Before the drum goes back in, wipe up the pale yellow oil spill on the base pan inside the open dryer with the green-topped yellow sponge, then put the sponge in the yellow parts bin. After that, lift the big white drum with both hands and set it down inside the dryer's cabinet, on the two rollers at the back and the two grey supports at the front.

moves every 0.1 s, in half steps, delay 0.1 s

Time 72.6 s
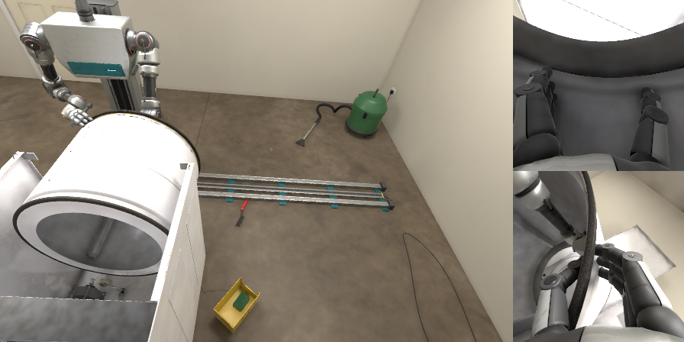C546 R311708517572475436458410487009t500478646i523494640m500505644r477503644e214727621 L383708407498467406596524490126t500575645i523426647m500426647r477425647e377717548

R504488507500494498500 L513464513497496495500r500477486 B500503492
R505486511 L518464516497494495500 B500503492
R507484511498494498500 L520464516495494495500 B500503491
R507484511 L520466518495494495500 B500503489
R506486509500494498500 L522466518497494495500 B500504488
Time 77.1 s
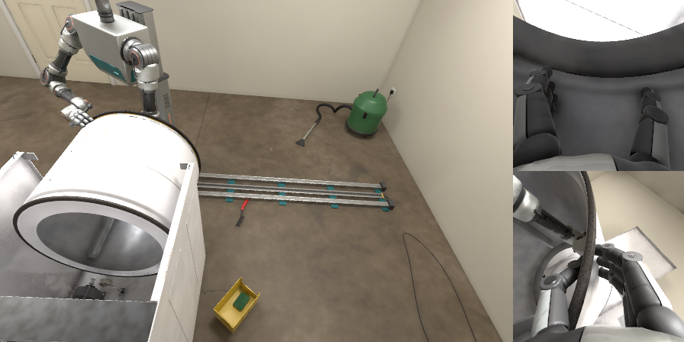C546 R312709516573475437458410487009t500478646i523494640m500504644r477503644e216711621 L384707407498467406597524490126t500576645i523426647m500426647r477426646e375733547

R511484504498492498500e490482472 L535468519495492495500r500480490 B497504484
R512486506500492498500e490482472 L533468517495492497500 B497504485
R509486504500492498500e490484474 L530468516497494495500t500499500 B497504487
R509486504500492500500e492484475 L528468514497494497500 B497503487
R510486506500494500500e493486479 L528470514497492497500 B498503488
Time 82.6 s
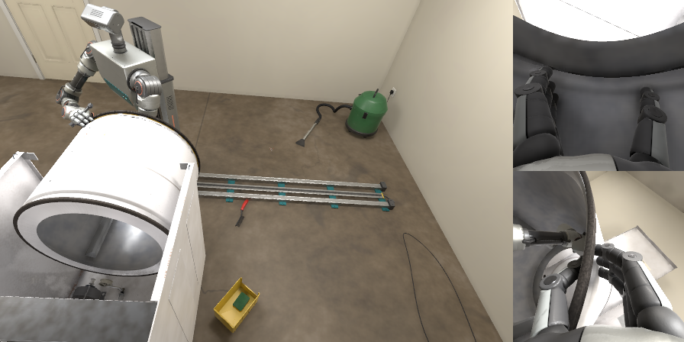C546 R312708516573475436458410487009t500478646i523494640m500504644r477503644e223744622 L384709407499467406596525490126t500575646i523426647m500426647r477427647e362766535

Re519548504 Lt500498500e494522475
Re519548504 Le494522475
Re519548504 Le496522474
Re519548504 Lt500498500r500478487e496522474
Re519548504 L500470510e496522474
Re519548504 Le496522474
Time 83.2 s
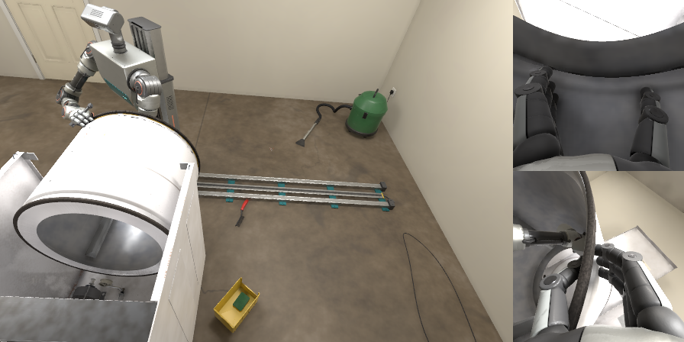C546 R312708516573475436458410487009t500478646i523494640m500504644r477503644e223744622 L384709407499467406596525490126t500576645i523426647m500426647r477427647e362766535

Re519548504 L498472509e501522475
Re519548504 L498474509r500478488e503524477
Re519548504 Le503524477
L498488511498500500500t500498501
R500486510
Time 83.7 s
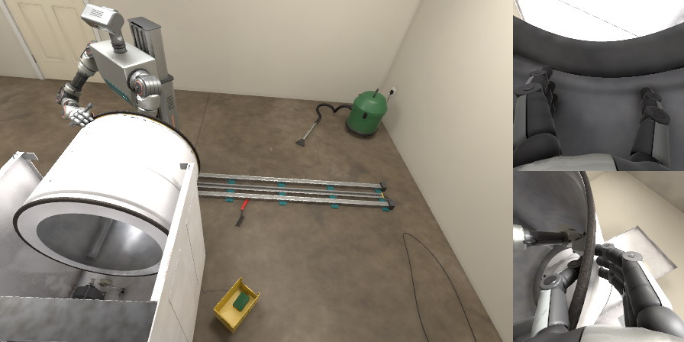C546 R312708516573475436458410487009t500478646i523494640m500504644r477503644e223744622 L384709407499468405596526490126t500575645i523426647m500426647r477426646e361766536

hold
hold
hold
Re500506490 Le503506487
Re499512488 Le500512484
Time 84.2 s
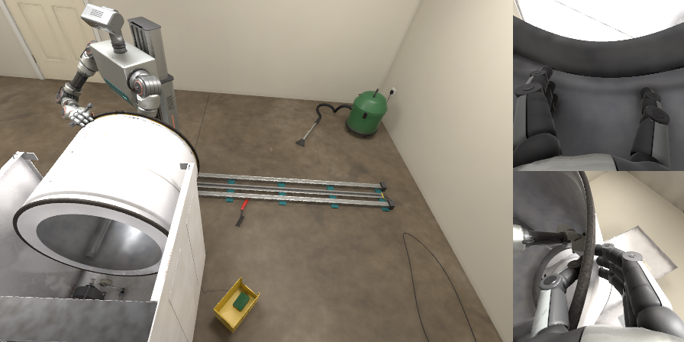C546 R311708517573476436458410486009t500478646i523494640m500504644r477503644e222745622 L384711407499468405596527490126t500576645i523426647m500426647r477426646e361767536

R502484508e497512486 L500472508e500514480
Re495510485 Le497514478
Re495514487 L500468510e499518476
Re495518485 Le498520474
Re494518481 Lt500498502e498522472
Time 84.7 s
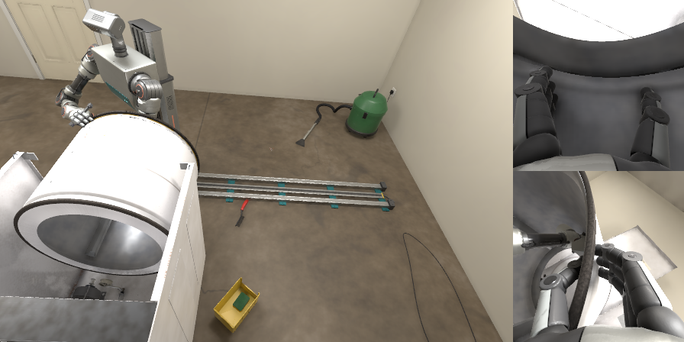C546 R311708516573475436458410486009t500478646i523494640m500504644r477503644e221749620 L384710407500468405596527491126t500575645i523426647m500426647r477426646e359772532

Re493518477 Le495524470
Re492518475 Le496524466
Re492518475 Le496526464
Re492520475 Lt500499500e496526464
Re492520475 Lr500478489e498524464
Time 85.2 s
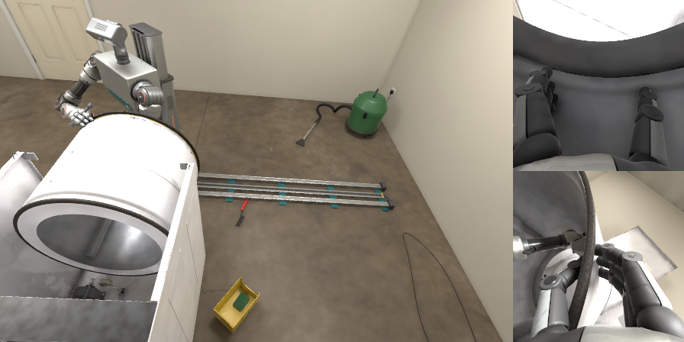C546 R312708517573476436458410486009t500478646i523494640m500504644r477503644e219756615 L384710407499468405596527490126t500575646i523426647m500426647r477426646e357779525

Re492516475 Lt500500499e498522464
Re492516475 Le498522464
Re492516475 Le498520462
Re492514475 Le495518460
Re492514475 Le495516460
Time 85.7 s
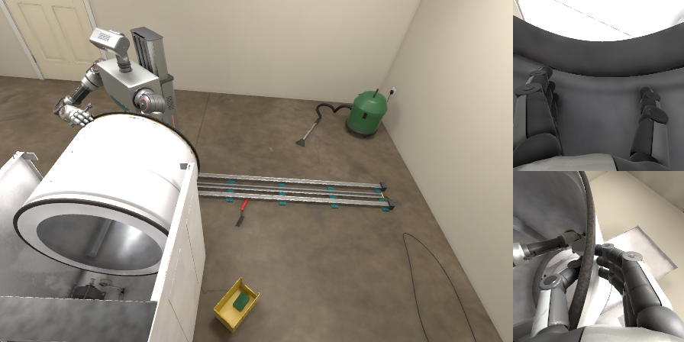C546 R312708516573476436458410486009t500478646i523494640m500504644r477503644e217761609 L384710407499468405596526490126t500576645i523426647m500426647r477427648e356787517

Re492514475 Le495516460
Re492512475 Lr500476486e495514460
Re494512475 Le495514460
Re495512477 Lr500475485e495512460
Re495510477 Lr500472482e495510460
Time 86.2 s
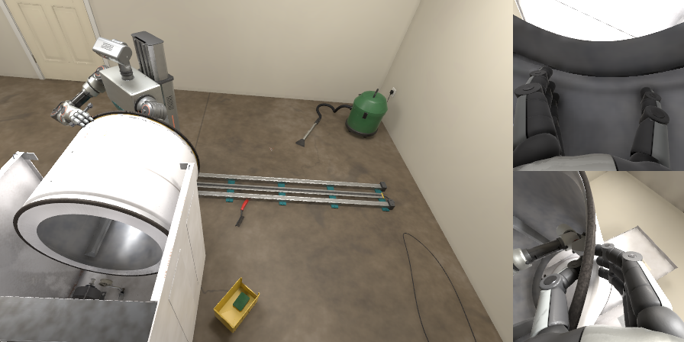C546 R312708516573476436458410486009t500478646i523494640m500504644r477503644e215766604 L384710408499468405596526490126t500576645i523426647m500426647r477429649e355793509

Re494506481 L500474508e496506464
R498486511e495504485 Lr500470480e499504469
Re497504488 L499476506r500470480e500500473
R498488511e498502490 L499476506r500469479e501500477
Re500506498 Lr500469479e504498481
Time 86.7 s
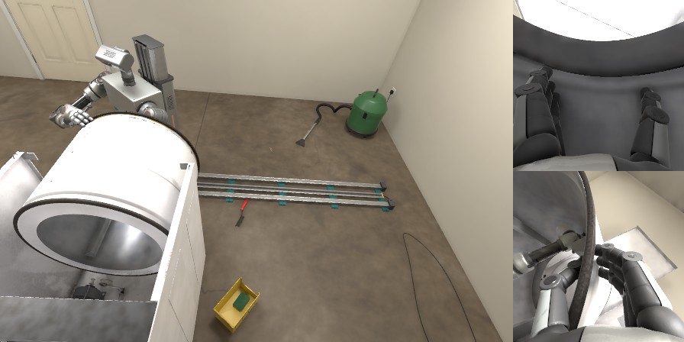C546 R312708516573475436458410486009t500478646i523494640m500504644r477503644e214768601 L384710408499468405596526490126t500575645i523426647m500426647r477429649e354796504

Lr500471480
Lr500472480
R500488510 Lt500501500r500474481
Lr500475482
Lr500479484
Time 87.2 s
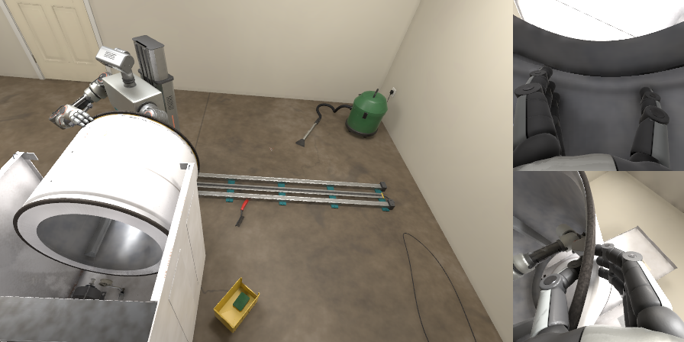C546 R312708516573475436458410486009t500477646i523494640m500504644r477503644e214769600 L384710408500468405596526491126t500576645i523426647m500426647r477429647e353796503

hold
Lr500484490
R502492498 L500478498
R502498483500498498500 L501484485498500498500
R504506470 L500490473t500502499r500485492
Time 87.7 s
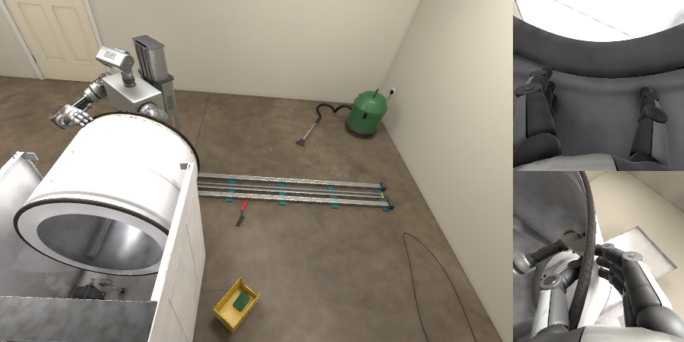C546 R311709515573475436458410486009t500478646i523494640m500504644r477503644e214768600 L385711406500468405596527491126t500574646i523426647m500426647r477426643e354795502

R504510464 L498494466t500503499r500485493
R503512460498500500500 L498496464496500499500r500485494
R501512461 L498498464493500497500t500504498r500486495e505494485
R501512461 L500498463r500488496
R501510459498498498500 L499496461r500485494
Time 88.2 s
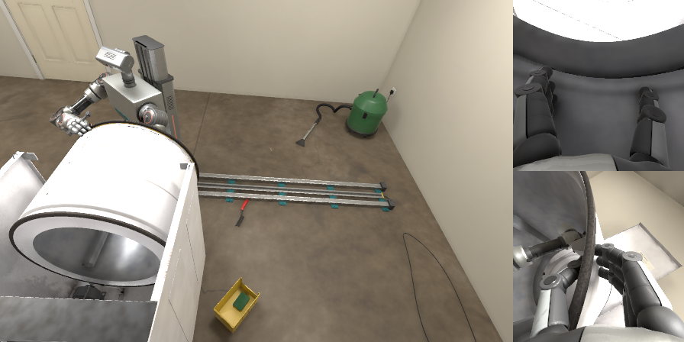C546 R312715503573476436459410487009t500478646i523494640m500504644r477503644e218769595 L384716393498467406596526489126t500575645i523426647m500426647r477426645e357795500

R502508456 L501494459t500503498r500484493
R502508456 L501494457495496497500t500502499
R502510454 L500494455r500482492
R500508453 L499494451
R501506451 L499490451r500480491
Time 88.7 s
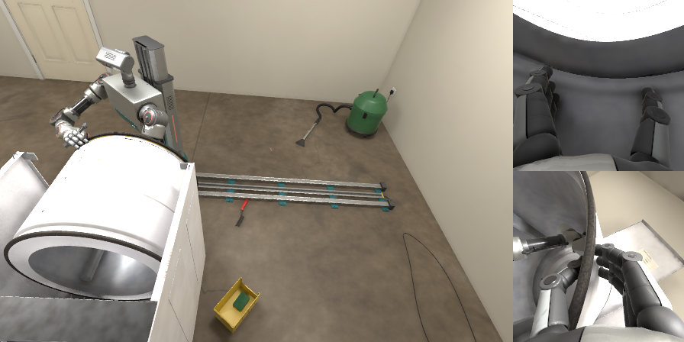C546 R312722487573476436459410487009t500478646i523494640m500504644r477503644e222766589 L384723378497466406596525488126t500578644i523426647m500426647r477429647e361793496

R501504449 L499488449t500500501
R501500449 L501484449r500479490
R501496449 L500482447t500499500
R501492449 L500476447r500477488
R499490449 L500472447
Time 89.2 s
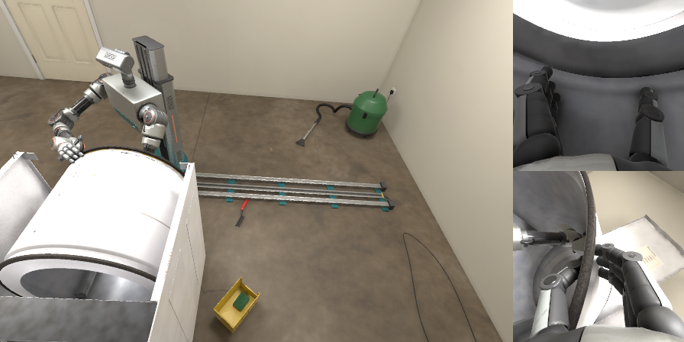C546 R312728470573476436459410487009t500478646i523494640m500504644r477503644e228759579 L384728361498466406596526488126t500576645i523426647m500426647r477429648e365785488

R499486451 L501470451r500477488
R500484455 L500468455
R499484461 L502468463r500477487
R499482467e535480474 L501466469497498497500
R500482473e534486478 L500464473t500502499
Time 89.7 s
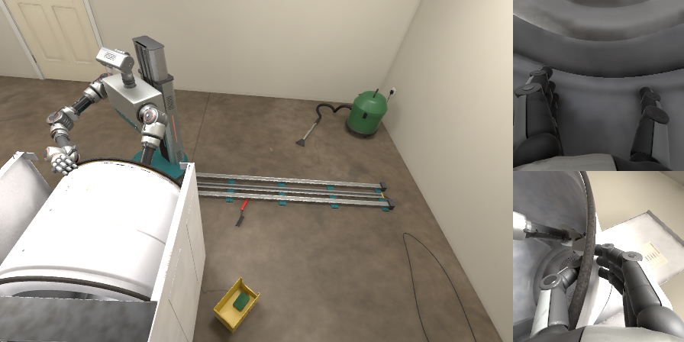C546 R311730454573476436459410487009t500478646i523494640m500504644r477503644e237751570 L384730345498466406596526489126t500575645i523426647m500426647r477428648e368774479

R501484477e529480481 L501466475r500476487
R499490486e524486486 L501472485t500501500r500476487
R499496496e515496495 L502480498r500476487
R499502506e506502501 L499484506
R496506509e505506503 L498488509r500475486
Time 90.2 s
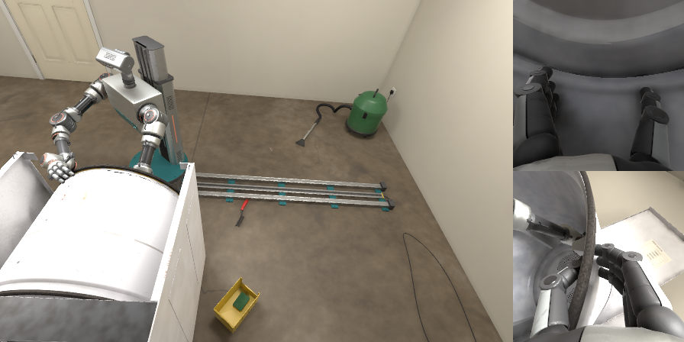C546 R311733447573476436459410487009t500478646i523494640m500504644r477503644e242750566 L384734338498466406596526489126t500575645i523426647m500426647r477428647e371769476

R496508509e505504503 L498490509t500502499
R498508509e505506503 L498490509
R497502507e504504501 L500488508r500474486
R499494504e506500501 L501488506
R499488504e508496498 L501488506t500503499r500474485
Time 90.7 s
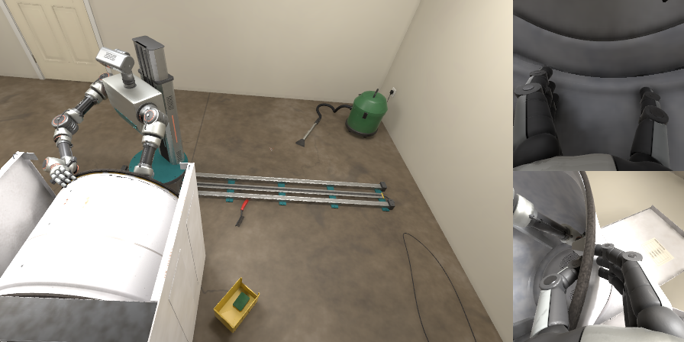C546 R311740447573476436459410487009t500478646i523494640m500504644r477503644e243753567 L383740338499466406596526489126t500574645i523426647m500426647r477427647e372771477

R500488502e508494498 L501496504
R500490502e506494499 L499496504t500505498
Re504494499 L499496504
Lt500507497
R500490500 Lt500508497
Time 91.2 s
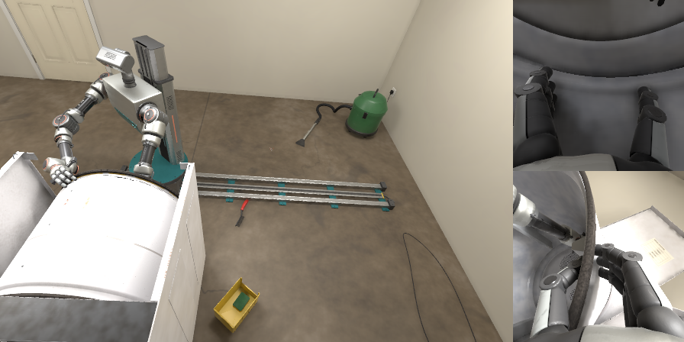C546 R311740447573476436459410487009t500478646i523494640m500504644r477503644e244753566 L384741338500466406596527490126t500572646i523426647m500426647r477424646e372770477

Lt500508496r500477487
R498498502500502500500t500535482m500488494r500489494 Lt500509496r500477487
Rt500517494i500499500m500495498r500495498 L496500511t500509495r500478487
R498498500t500499500i500500499m500499500r500499500 L498510517499502494500
R498498500500498500500t500499500i500501500m500501500r500501500 L501520524499500496500t500509495r500478487
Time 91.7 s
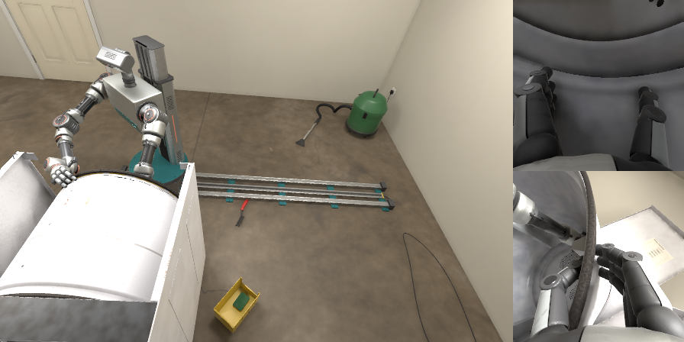C546 R311740447573476436459410488010t500477646i523494640m500505645r477504644e244754567 L384741338500466406596527491126t500575645i523426647m500426647r477425646e371771477

R500500500t500499500i500502500m500502500r500502500 L503528530500502498500t500506497r500486492
R500502502t500500499i500503501m500503500r500503500 L501534533t500499501r500511507
Rt500498499i500505501m500504500r500504500 L501536543500502500500t500495503r500519511
R499502506t500492499i500520504m500515501r500517501 L499534558t500494503r500518509
R500502510t500486499i500523505m500521502r500521502 L499532570500502500500r500511505
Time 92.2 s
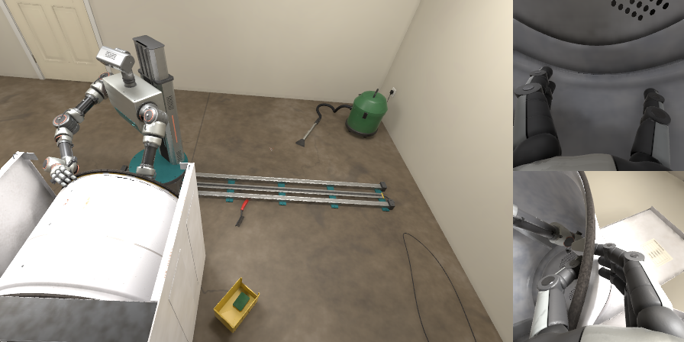C546 R311739448573476436459409488018t500473646i523498641m500508645r477507644e243753567 L384749349500466406596527490126t500579643i523426647m500426647r477419643e371786488

R499502515t500484499i500526505m500523502r500523502 L500532582500504500500
R498500519t500487499i500525503m500520501r500520501 L499536588500504500500
R496498526t500494499i500520501 L497538597500506502500
R495498534t500499500i500513501 L497540605500508502500e518568596
R496500538t500503500 L498540609500510500500e525562603
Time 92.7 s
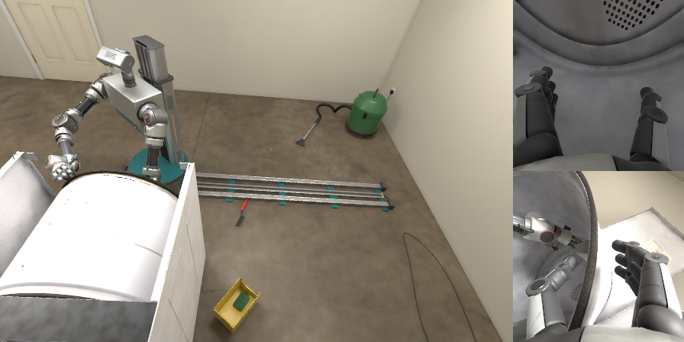C546 R310739453573476436459409488061t500457645i523534646m500536647r477536647e238757571 L384759373495467406595528486126t500576645i523426647m500426647r477426647e373806511

R495500540 L498542609500510500500e534554607
R494498538 L498542609502510500500
R494500536 L495542608502510500500
R491500535 L497540605500510500500
R489504533 L499538603500512500500
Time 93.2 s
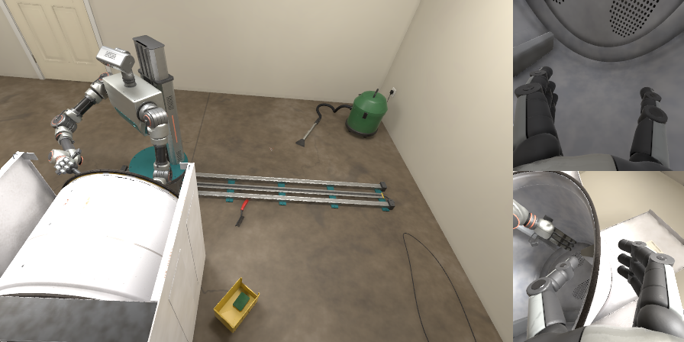C546 R309740464573476436459409488060t500460645i523537647m500538647r477537646e230763579 L383770404487469406593528477126t500576645i523426647m500426647r477426647e383818542

R489504531 L498538601502514500500
R486504528 L498538599502514500500
R483506524 L497536597502514500500
R481506525 L497536595502516500500
R481506525 L499534595502516500500
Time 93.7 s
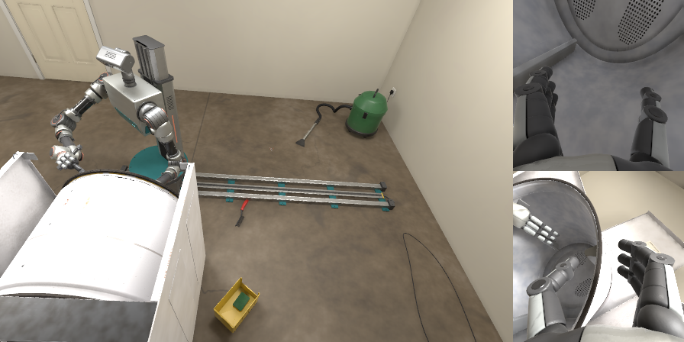C546 R304741472573476436459409488060t500460645i523537647m500538647r477537646e224766586 L382780432475471408590528467126t500576645i523426647m500426647r477426647e403815572

R481508525 L499534595502516500500
R481508525 L497534595502516500500
R481508523 L499536595502516500500e587432579
R482506522 L500534590502514500500e583428567
R482506520 L498530582500514498500e571432554
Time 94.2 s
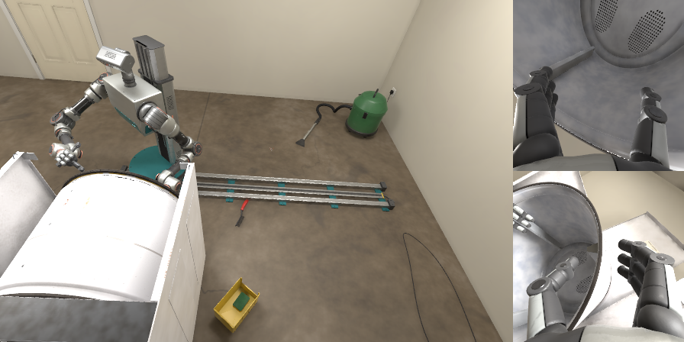C546 R299743479573476436459409488060t500460645i523537647m500538647r477537646e219768593 L381789459462473412585528455126t500576645i523426647m500426647r477426647e424799595

R485506516 L498524564500512498500e553444535
R490504510 L500520545502508500500e536458523
R495502507 L499512525
R498500502 L500506508500502500500
hold
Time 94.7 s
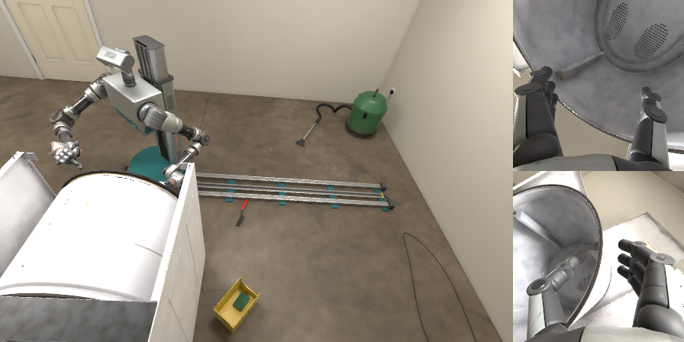C546 R296745482573476436459409488060t500460645i523537647m500538647r477537646e217768596 L381793472455474414581528449126t500576645i523426647m500426647r477426647e432790602

hold
hold
hold
hold
hold
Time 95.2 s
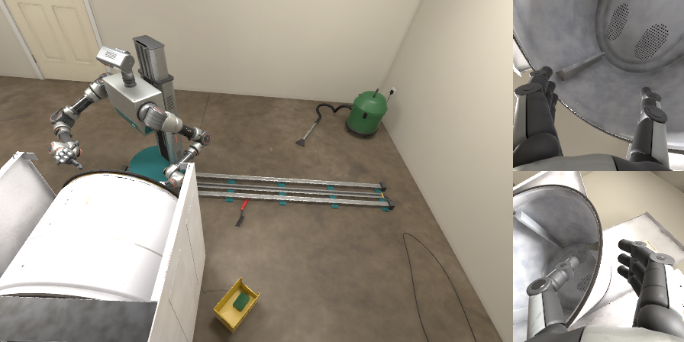C546 R296744482573476436459409488060t500460645i523537647m500538647r477537646e217768596 L381794472455474415581528449126t500576645i523426647m500426647r477426647e432790601

hold
hold
hold
hold
hold
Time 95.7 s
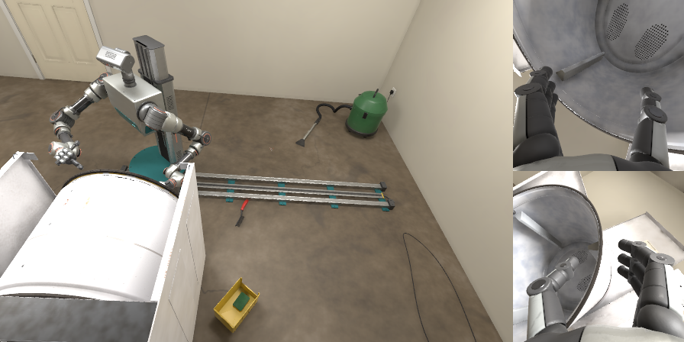C546 R296744482573476436459409488060t500460645i523537647m500538647r477537646e217768596 L381794472455474415581528449126t500576645i523426647m500426647r477426647e432790601

done
